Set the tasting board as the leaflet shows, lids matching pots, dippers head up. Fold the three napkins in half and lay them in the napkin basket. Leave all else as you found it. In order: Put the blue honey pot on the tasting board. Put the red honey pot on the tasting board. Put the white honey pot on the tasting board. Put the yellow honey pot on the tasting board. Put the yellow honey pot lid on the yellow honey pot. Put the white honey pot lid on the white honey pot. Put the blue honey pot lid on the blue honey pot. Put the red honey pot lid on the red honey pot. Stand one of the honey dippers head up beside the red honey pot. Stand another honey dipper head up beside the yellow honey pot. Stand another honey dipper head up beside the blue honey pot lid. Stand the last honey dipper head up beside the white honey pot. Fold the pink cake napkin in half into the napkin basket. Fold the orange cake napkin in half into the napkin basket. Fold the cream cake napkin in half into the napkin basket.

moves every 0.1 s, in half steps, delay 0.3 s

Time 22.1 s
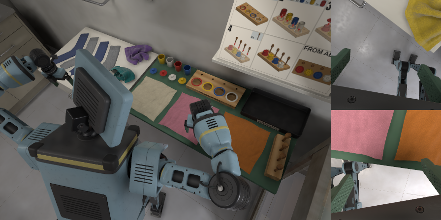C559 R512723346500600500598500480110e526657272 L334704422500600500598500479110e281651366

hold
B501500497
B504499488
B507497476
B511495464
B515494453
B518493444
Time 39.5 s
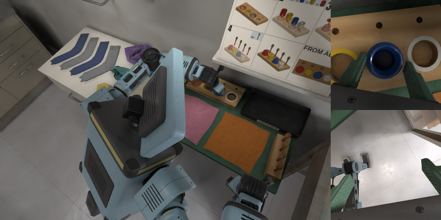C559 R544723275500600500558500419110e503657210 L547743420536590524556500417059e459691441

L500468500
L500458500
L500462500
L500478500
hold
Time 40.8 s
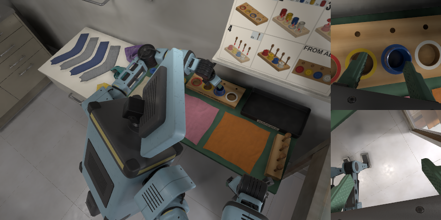C559 R544724275500600500558500419110e503657210 L538733428534591526560500420059e448686448

L427504570500486502500e427500532
L429504569500486502500e427502528
L429506569500484500500e428506523
L429504569500484500500
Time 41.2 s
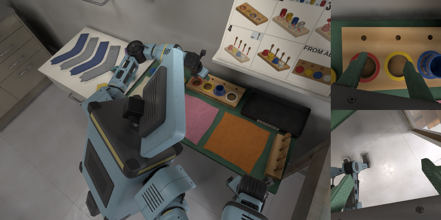C559 R544723275500600500558500419110e503657210 L522733443531590529568500427059e433686457

L429504569500486500500
L429506569500486500500
L431506567500484500500
L439508561500488502500e440508507
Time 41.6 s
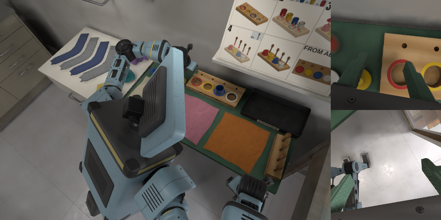C559 R544723275500600500558500419110e503657210 L507734458528590532576500435059e416688461

L449512553500492502500e450506503
L465516543500494500500e462506501
L479518530
L490512516
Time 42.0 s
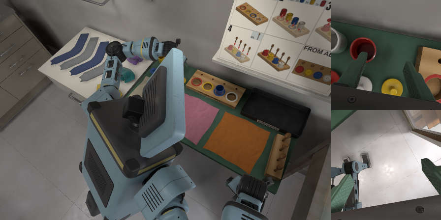C559 R544723275500600500558500419110e503657210 L493735471524591535582500442059e403691463

hold
L500500500
hold
L500502500
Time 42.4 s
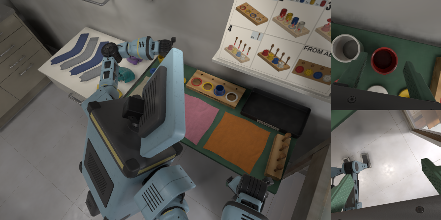C559 R544723275500600500558500419110e503657210 L489738477524591535583500444059e400692463

L500514502
L500528502
L500536502
L502536502
L500522502
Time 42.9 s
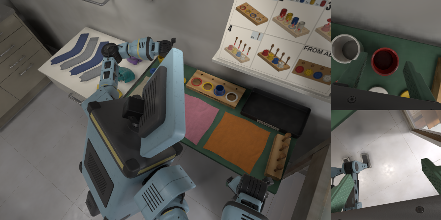C559 R544723275500600500558500419110e503657210 L489741477524591535583500444059e400693463

hold
hold
L500500498500500500495
hold
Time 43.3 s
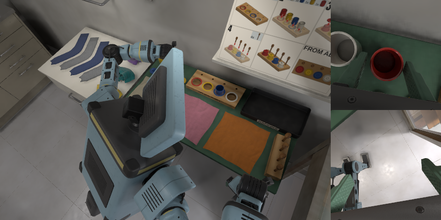C559 R544723275500600500558500419110e503657210 L489746478524591535583500444059e400695463

L500500500500500500495
hold
L500500500500500500495
hold
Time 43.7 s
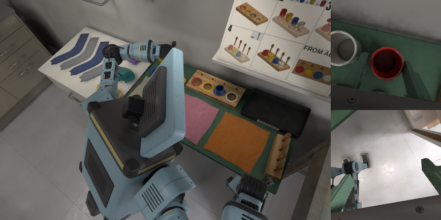C559 R544723275500600500558500419110e503657210 L489746477524591535583500444049e400695463

hold
hold
L500478500500500500495
L502458496
L514448480
